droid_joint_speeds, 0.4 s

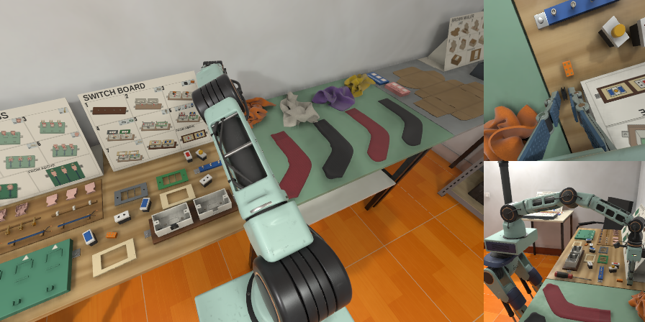R joints -2 71 -25 44 25 69 -16, 709 -82 38, 0 0 -100, 1 100 0, 20. Torso joints 335. Base. Camera -8 106 688, 60 -25 -76, -38 -93 0

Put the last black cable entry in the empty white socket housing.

[0.00, 0.03, 0.00, -0.01, 0.00, -0.02, 0.02, 1.00, 0.000, 0.000, 0.000, 0.000]
